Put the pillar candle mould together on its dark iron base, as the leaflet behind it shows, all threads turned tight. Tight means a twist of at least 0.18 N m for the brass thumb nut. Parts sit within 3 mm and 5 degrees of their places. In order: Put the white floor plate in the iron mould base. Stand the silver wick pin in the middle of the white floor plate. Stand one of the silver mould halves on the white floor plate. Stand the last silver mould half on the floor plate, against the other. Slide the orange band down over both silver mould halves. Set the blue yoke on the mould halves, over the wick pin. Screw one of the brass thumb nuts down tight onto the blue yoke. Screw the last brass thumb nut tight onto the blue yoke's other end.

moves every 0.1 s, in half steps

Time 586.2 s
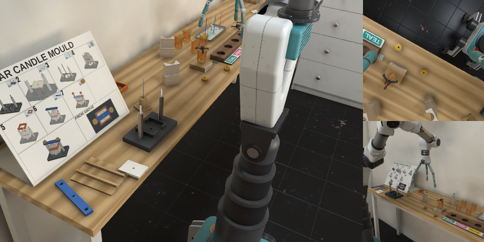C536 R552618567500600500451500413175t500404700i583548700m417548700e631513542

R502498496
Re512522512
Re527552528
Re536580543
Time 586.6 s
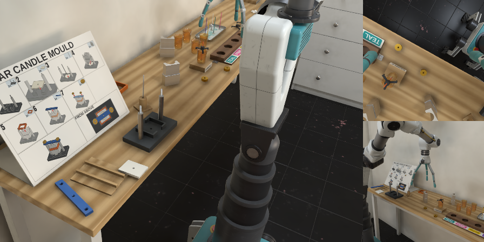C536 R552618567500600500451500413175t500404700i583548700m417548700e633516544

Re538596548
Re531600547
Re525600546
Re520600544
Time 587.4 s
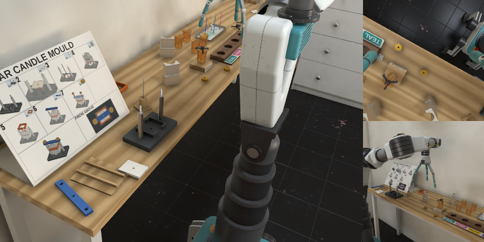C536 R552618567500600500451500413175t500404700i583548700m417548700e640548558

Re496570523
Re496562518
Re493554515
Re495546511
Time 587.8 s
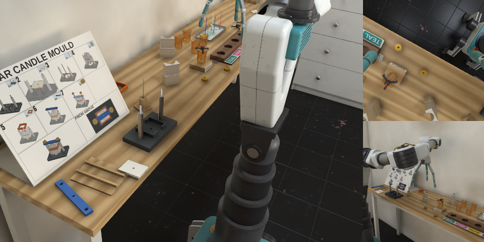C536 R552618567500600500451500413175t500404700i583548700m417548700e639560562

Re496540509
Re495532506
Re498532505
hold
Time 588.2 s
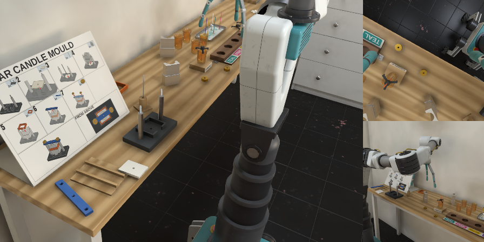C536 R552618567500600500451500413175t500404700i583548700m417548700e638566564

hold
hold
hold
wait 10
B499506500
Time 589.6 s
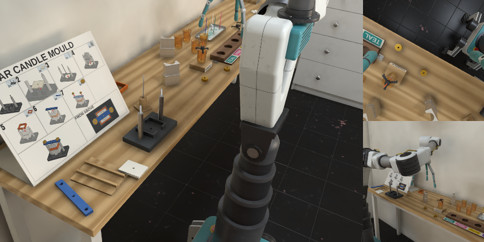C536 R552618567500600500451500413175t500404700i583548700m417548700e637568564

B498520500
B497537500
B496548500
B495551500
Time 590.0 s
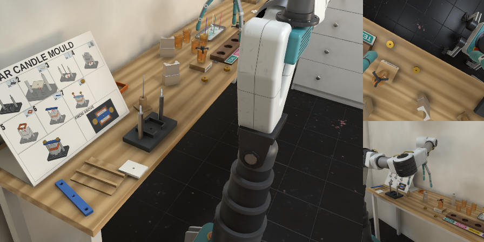C536 R547619557500600499451499413175t500404700i583548700m417548700e631568554

B495544500
B497528500
B499509500
hold
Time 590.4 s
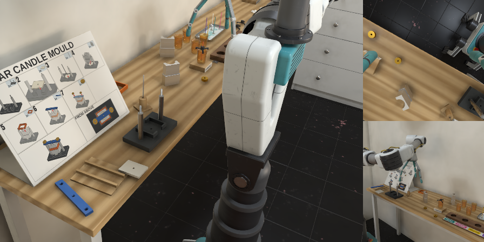C536 R539617540501600501451501413175t500404700i583548700m417548700e627568540

hold
hold
hold
hold
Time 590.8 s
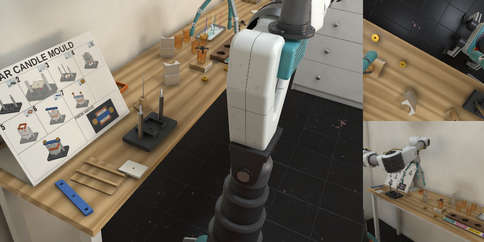C536 R543619546500600499451499413175t500404700i583548700m417548700e628568541

hold
hold
hold
hold
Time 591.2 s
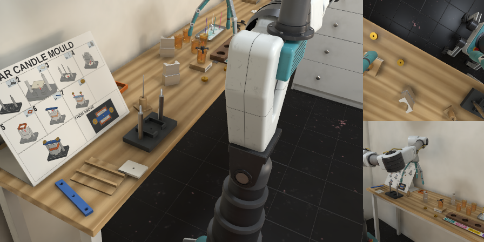C536 R541618544500600500451500413175t500404700i583548700m417548700e627568541

hold
R501498498
hold
R495502487500496500500
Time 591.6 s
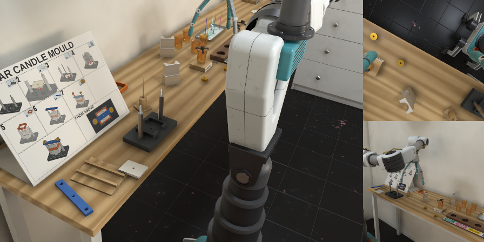C536 R541618544500600500451500413175t500404700i583548700m417548700e627568541

R487506475500490500500
R472518450499480502500
R457528426497468501500
R443540404497460503500
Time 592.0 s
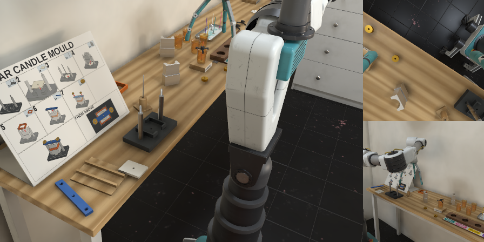C536 R538621538500600499460499408175t500404700i583548700m417548700e624569543

R435544391497454503500
R433548386496452505500
R434548384494450504500
R433548386494450504500
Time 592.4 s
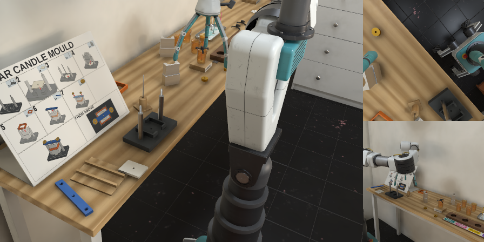C536 R526629519499600497486497401175t500404700i583548700m417548700e608574551

R431548385496450505500e381542536
R431548385496452505500e375542529
R434546384498452505500
R434546384495452506500
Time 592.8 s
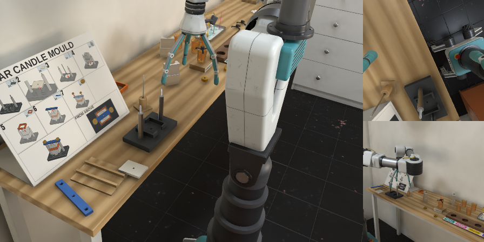C536 R515638500498600494515495401175t500404700i583548700m417548700e584582557

R434548384497450507500
R434548384497450507500
R434548384497450507500
R434548384497452507500e365550468
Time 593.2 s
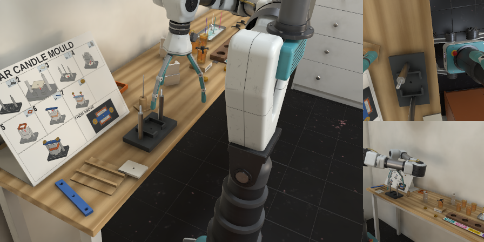C536 R503647481496600492544494410175t500404700i583548700m417548700e558592556

R433548386497452507500e372546457
R433548386497452507500e377542451
R433548386497452507500
R436548385498452510500
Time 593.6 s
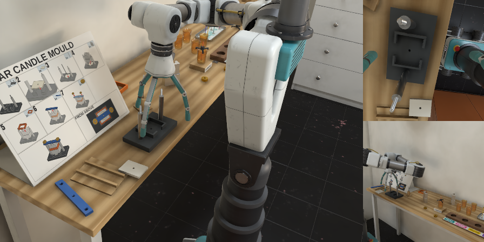C536 R493654464496599489565494424175t500404700i583548700m417548700e534599547

R435548387498452510500
R436546390498452510500
R439546393498454510500
R448538411499462508500
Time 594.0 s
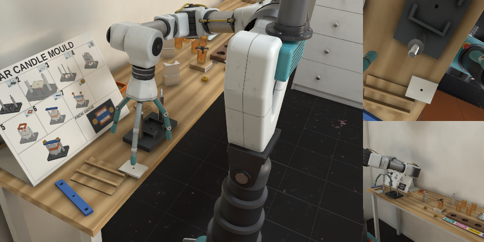C536 R480663443495599486586497448175t500404700i583548700m417548700e516606534

R461528432499472508500
R477516459
R489506480498492504500
R499500493
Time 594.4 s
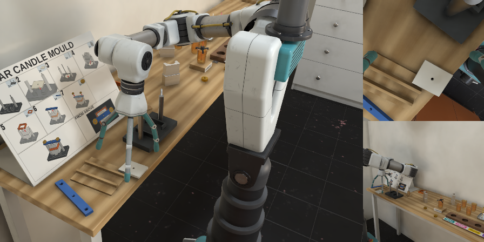C536 R474667434494599485591500459175t500404700i583548700m417548700e510608527

hold
hold
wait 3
R502498496
R501498494
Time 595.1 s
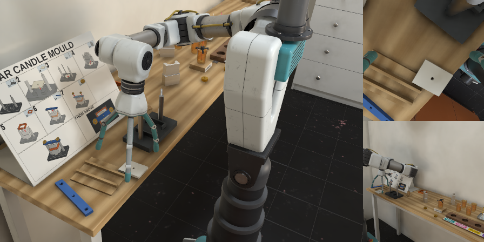C536 R474667434493599484592500460175t500404700i583548700m417548700e510608528

hold
hold
R501498498
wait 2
Ri497498499m503498499
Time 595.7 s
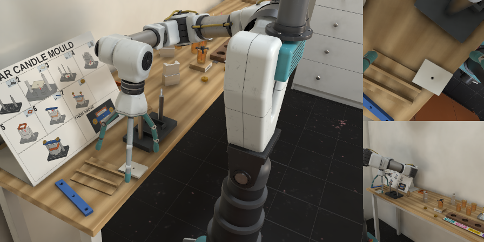C536 R474667434493599484592500460175t500404700i583548700m417548700e510608527

Ri486492504m514492504
Ri479488506m521488506
Ri479488505m521488505
Ri485492502m515492502
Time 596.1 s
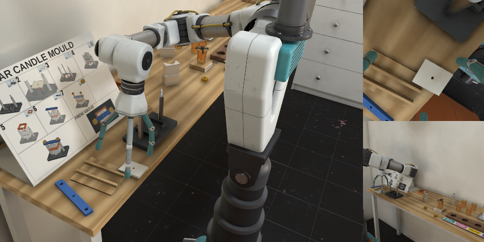C536 R474667434493599484592500460148t500404700i563536705m437536705e510608527

Ri491495500m509495500
Ri492495499m508495499
Ri493496499m507495499
Ri493496498m507496498
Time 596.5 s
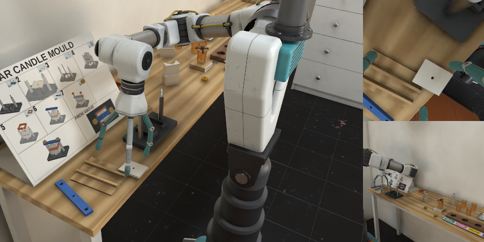C536 R474667434493599484592500460128t500404700i550529704m450528704e510608527

Ri493496498m507496498
Ri493496498m507496498
Ri493496498m507496498
Ri493496497m507496497
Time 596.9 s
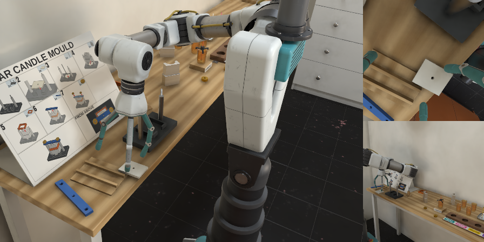C536 R474667434493599484592500460114t500404700i540523701m460523701e510608527

Ri495497498
R502502496
R502508496
R502518496
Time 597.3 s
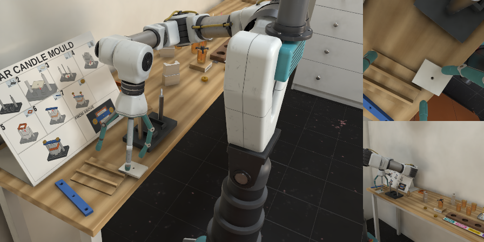C536 R474668434493599484592500460108t500404700i537521700m463521699e510609527

R501528498
R503530499
R501524498
R501514498
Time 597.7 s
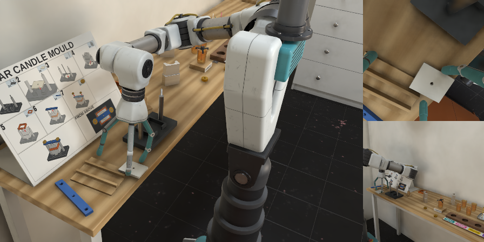C536 R475673434493599484592500460108t500404700i537521700m463521699e512611527

hold
hold
hold
Ri490494500m510495500
hold
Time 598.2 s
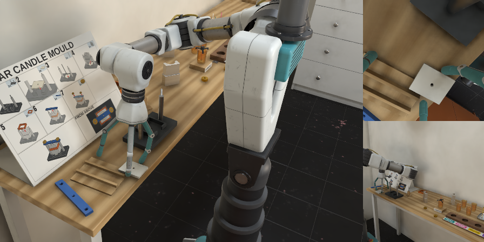C536 R475673434493599484592500460105t500404700i535520700m465520699e512612527

hold
Ri495497500m505497500
Ri492497499m508496500
Ri490497499m510494500
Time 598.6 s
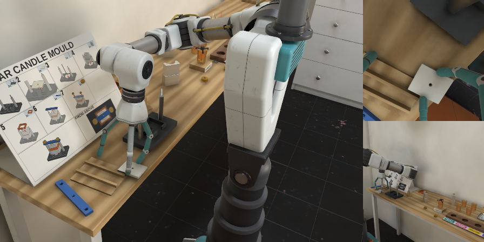C536 R475673434493599484592500460096t500404700i529516700m470516700e512611527

R499500497503502499500i488497498m513494499
Ri486498497m515494497
Ri485498497m518496496
hold
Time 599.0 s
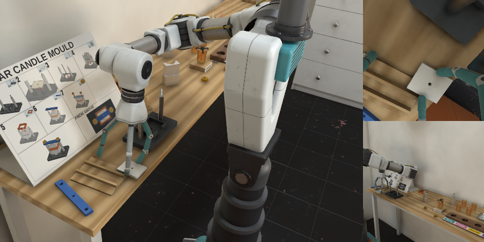C536 R475673434494599485592500460095t500404700i529515700m470514701e511611527

hold
R501490498
R501476498
R501448498500498500500
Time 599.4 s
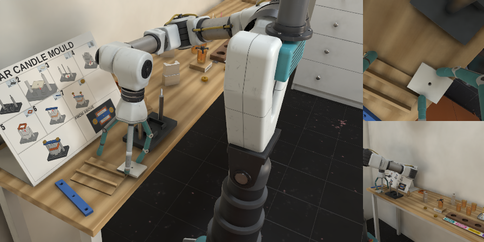C536 R475672434494599485591500460095t500404700i529515700m471514701e511611527

R501426503502494501500
R505406513503482503500
R511396529505466504500
R516386547509444504500
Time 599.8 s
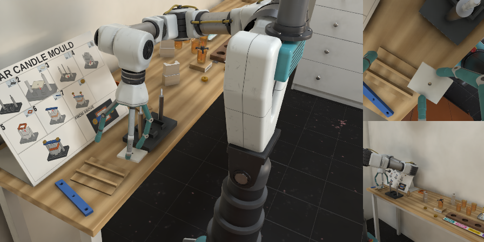C536 R475658436493599486595502468095t500404700i529516700m471514701e509603529

R520384562513428506500
R522386572513416506500
R524396579514410504500e539414550
R527416587514400502500e553406557
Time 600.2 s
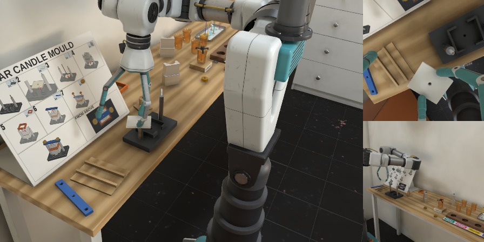C536 R478641447495599490600506506095t500404700i529516700m471514701e512589536

R529438592516394503500e563422555
R530462595515390500500e572450555
R529482592513394499500e578456551
R522510573510412498500e571474543
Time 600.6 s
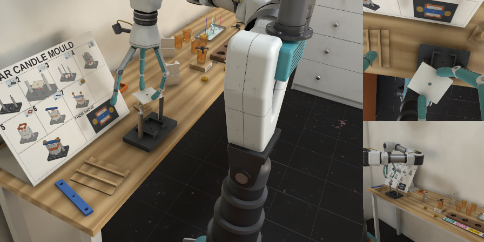C536 R483631463498600496578504563095t500404700i529516700m471514701e523578545

R515536553508436497500
R510564526505462498500
R504582511
R502594501
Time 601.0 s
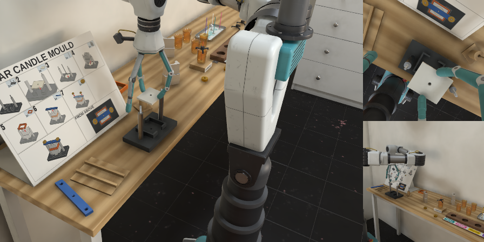C536 R486640473500600500550500587095t500404700i529516700m471514701e530579548

R499596497
R502594496
R500588496
R502572496
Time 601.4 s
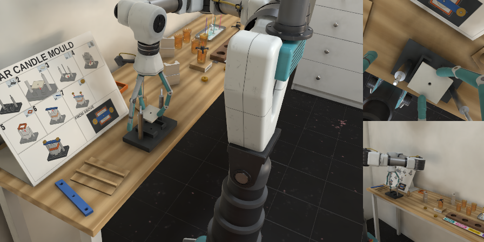C536 R486657473500600500549500587095t500404700i529516700m471514701e531588548

R502550496
R501526498
hold
hold
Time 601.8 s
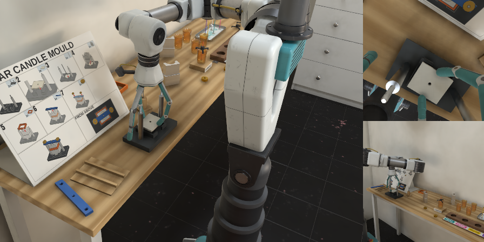C536 R486663473500600500549500587095t500404700i529516700m471514701e532592548

R502498496
R502498496
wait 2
R501498498
R502500501498498499500
R504502502499496497500
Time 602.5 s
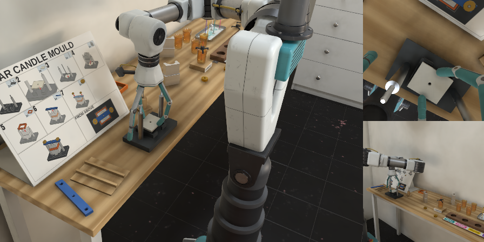C536 R486664473500600500549500587095t500404700i529515700m471514701e532592548

R504504502499496497500
R504506502499496497500
R503510499
R503514499
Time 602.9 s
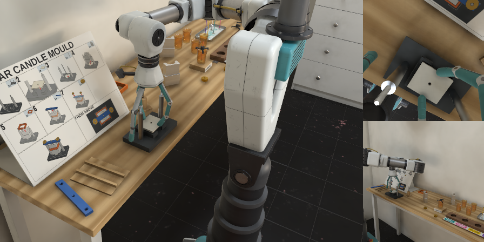C536 R487665473501600499547500588095t500404700i529516700m471514701e533592548

R501516498
R501518498
R501518498
R501514498
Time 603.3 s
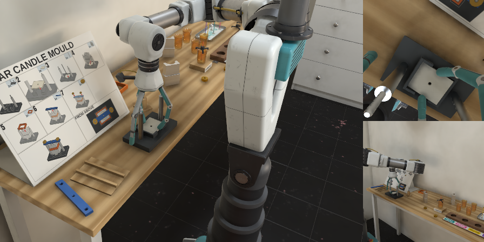C536 R487668473501600499547500588095t500404700i529516700m471514701e534594548

R499508497
hold
hold
hold
Ri505503500m493504500
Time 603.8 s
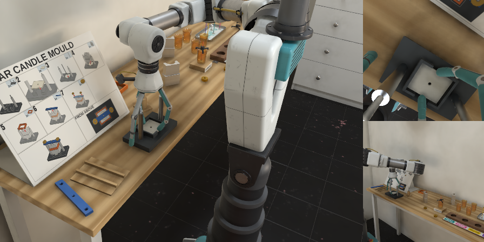C536 R486669473501600499547500588095t500404700i529516700m471514701e534595548

Ri508505500m487507500
Ri512506500m484509500
Ri505503500m494505499
Ri499500500m504500499
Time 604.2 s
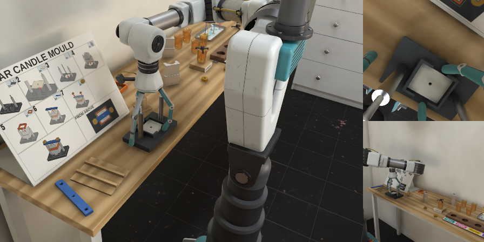C536 R486669473501600499547500588112t500404700i539521700m458521701e534595548

Ri496499499m507498499
Rm505498500
hold
hold
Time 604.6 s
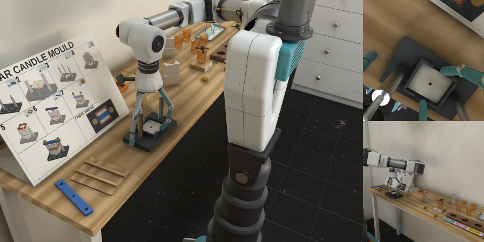C536 R486669473501600499547500588105t500404700i535520699m464520700e534595548

R502486496t500503500i503502500m497503500
R502468496t500508500e502478505
R501438498t500512500
R501414498t500511500
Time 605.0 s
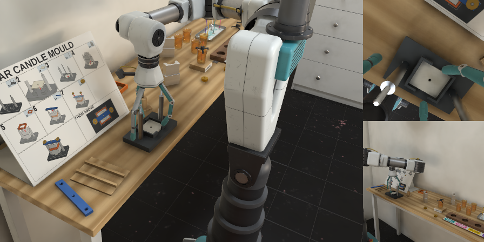C536 R486663473501600499547500588103t500415700i538522699m462522700e533592548

R501396498t500511500
R501388498t500511500
R498388504500502500500t500511500
R497398516500508500500t500511500
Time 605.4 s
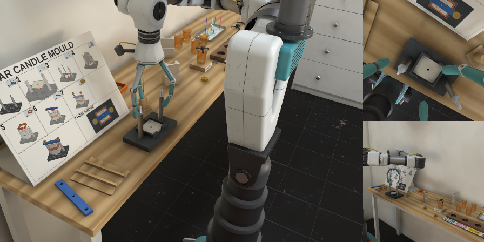C536 R486647474501600499547501588094t500428700i538522699m462522700e532583549

R490422546502520501500t500511500
R484450578502534501500t500511500
R477476608502546501500t500511500
R475492627502552501500t500511500
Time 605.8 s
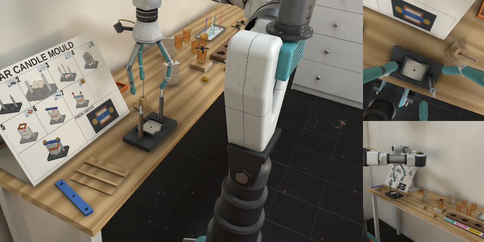C536 R483637488500600499564500577083t500444700i538522699m462522700e540578553

R474498631502554501500t500511500
R474500624502552501500t500502500i496498500m504497500e572494520
R479500600502544501500t500513498i481489497m519489496e553492513
R485500572502532501500t500504500i501501501m499500500
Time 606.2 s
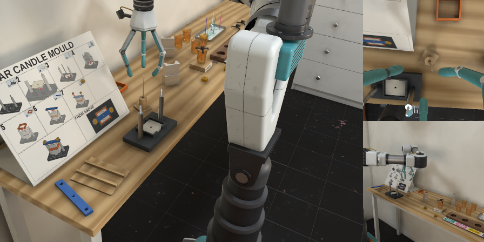C536 R480637507500600499582500557068t500453699i532518699m468518699e552577556

R492498538t500503500i507504501
hold
hold
hold
hold
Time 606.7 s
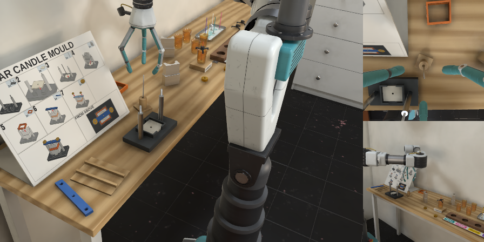C536 R478637512500600500586500551076t500456699i538522700m462522700e554577557

hold
hold
hold
R500498496
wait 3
R502504496t500503500i497499500m503499500
R503512497t500508500i493496500m508496500
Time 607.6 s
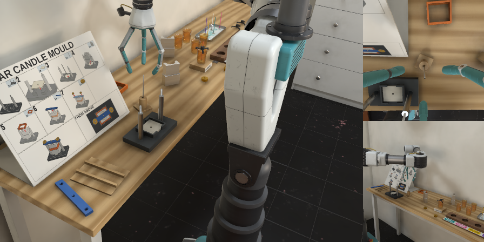C536 R478638512500600500586500551072t500458699i537522700m463521700e554577557

R506526496t500512500i490494500m511494500
R506536496t500512500i490494500m511494500
R506542496t500512500i489494500m511494500
R503540497t500512500i489494500m510494500
